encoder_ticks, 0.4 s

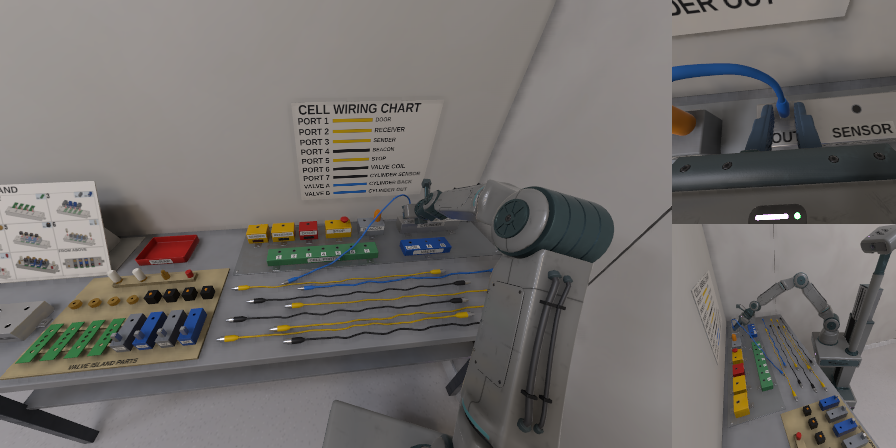R joints 13 37 22 90 14 10 -33, 775 72 77, 70 25 -67, 33 -94 0, 22. Torso joints 373. Base. Head 14 37. Camera 8 172 578, 77 20 -61, 25 -97 0
2199,2464,2296,3068,2202,2161,1676,22,373,0,0,2048,2212,2473

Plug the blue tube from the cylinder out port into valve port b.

2205,2453,2301,3079,2203,2163,1676,26,373,0,0,2048,2211,2474
